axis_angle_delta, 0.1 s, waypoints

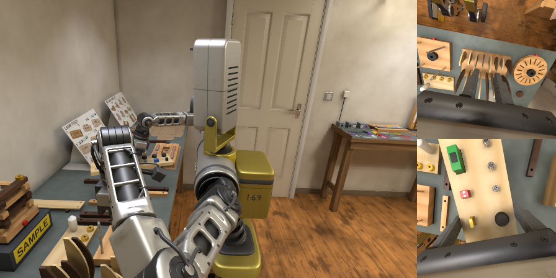R 415 -340 201, 27 12 -95, 39 -92 0, 100. L 269 269 340, 1 0 -100, 3 100 0, 29. Base. Camera 94 740 742, -2 -94 -35, -100 0 5

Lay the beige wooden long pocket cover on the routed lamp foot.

right position: -0.1 0.0 0.2; rotation: 0.27 -0.39 -0.88 0.3; gripper: 8.9
left position: 0.0 0.1 0.0; rotation: -0.19 -0.41 -0.89 0.5
base: -4.7 0.3 -7.6
